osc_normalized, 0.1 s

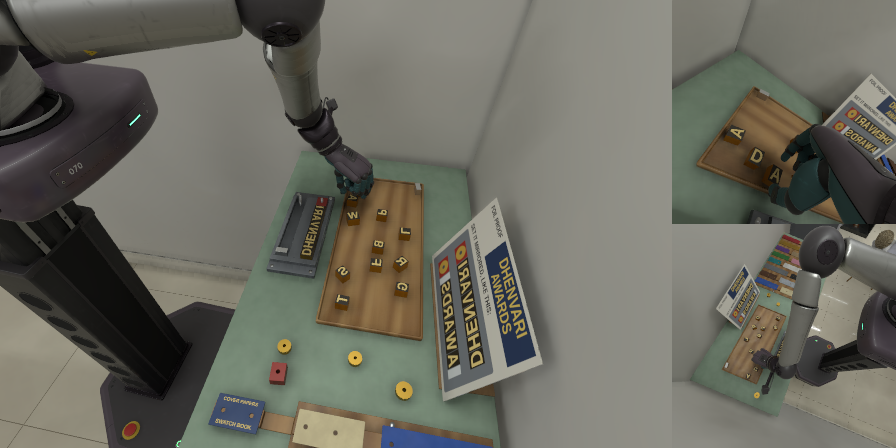R 456 332 47, 0 0 -100, 100 -9 0, 21, tips 15 22 124, 15 72 126, 7 43 74, -10 41 66, -21 39 59. Base. Camera 546 -294 610, -14 67 -73, 98 22 1

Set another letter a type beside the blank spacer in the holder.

[0.002, 0.001, -0.028, 0.005, -0.002, 0.007, 0.59, 0.000, 0.015, 0.000, 0.000, -0.018, 0.000, 0.000, 0.000, 0.000, 0.000, 0.000, 0.000, 0.000, 0.000, 0.000, 0.000, 0.000, 0.000]
